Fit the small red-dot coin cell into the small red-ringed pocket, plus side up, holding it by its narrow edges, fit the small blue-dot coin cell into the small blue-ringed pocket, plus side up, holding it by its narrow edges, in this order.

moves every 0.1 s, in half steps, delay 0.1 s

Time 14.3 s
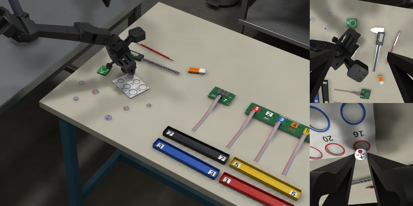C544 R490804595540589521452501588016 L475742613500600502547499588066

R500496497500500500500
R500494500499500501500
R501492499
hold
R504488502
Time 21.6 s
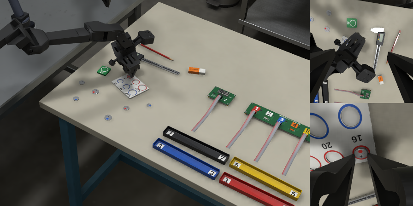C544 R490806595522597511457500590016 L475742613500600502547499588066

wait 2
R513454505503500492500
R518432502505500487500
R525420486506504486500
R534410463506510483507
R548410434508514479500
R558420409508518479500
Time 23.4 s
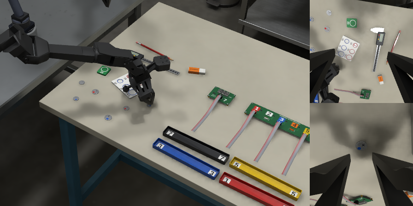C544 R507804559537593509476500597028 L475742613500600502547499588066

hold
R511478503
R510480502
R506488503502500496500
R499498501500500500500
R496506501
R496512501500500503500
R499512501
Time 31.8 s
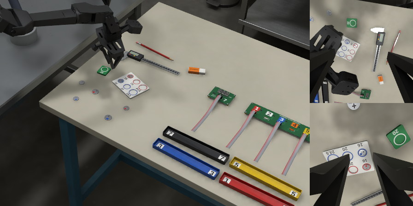C544 R473786583507600502460501592034 L475742613500600501547499588066

hold
hold
hold
R508456503
hold
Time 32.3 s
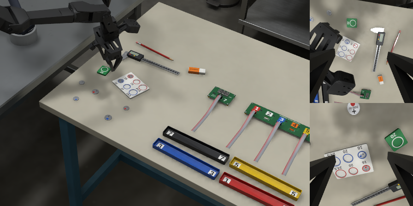C544 R471786583506600502460501592066 L475742613500600501547499588066

hold
hold
hold
hold
hold
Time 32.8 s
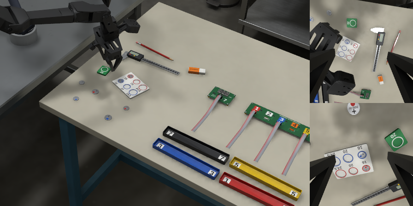C544 R471786583506600502460501592066 L475742613500600501547499588066

hold
hold
hold
hold
hold
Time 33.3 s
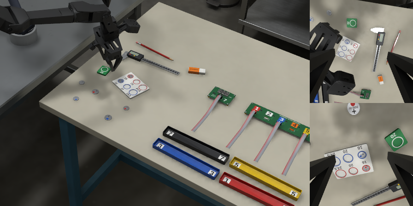C544 R471786583506600502460501592066 L475742613500600501547499588066

done
